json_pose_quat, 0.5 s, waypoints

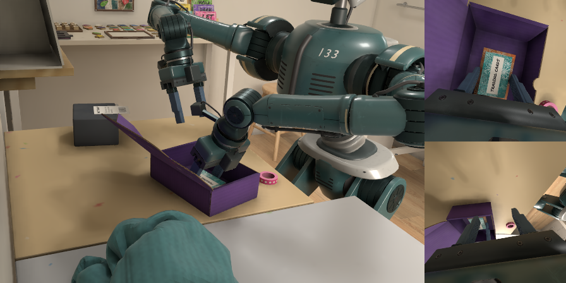R 369 -119 907, -6 37 -93, -98 -21 -2, 70. L 436 36 827, 4 -46 -89, -100 -8 0, 65. Base. Camera 964 718 1275, -57 -72 -39, -80 60 7
{"right": {"position": [0.369, -0.119, 0.907], "rotation": [0.128, -0.764, 0.616, 0.145], "gripper": 0.070}, "left": {"position": [0.436, 0.036, 0.827], "rotation": [0.159, 0.715, -0.658, 0.174], "gripper": 0.065}, "base": [0.000, 0.000, 0.000]}

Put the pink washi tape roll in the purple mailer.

{"right": {"position": [0.290, -0.033, 0.880], "rotation": [0.082, -0.832, 0.539, 0.104]}, "left": {"position": [0.436, 0.037, 0.873], "rotation": [0.161, 0.717, -0.656, 0.174], "gripper": 0.066}}
